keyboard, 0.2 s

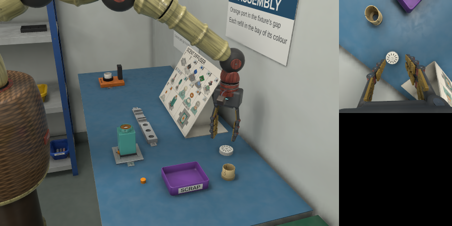R 206 589 1010, -1 100 0, -91 -1 42, 61. Base. Camera 670, 0 45 89, 100 -1 0

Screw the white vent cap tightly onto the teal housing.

> d9 f12 w1 q1
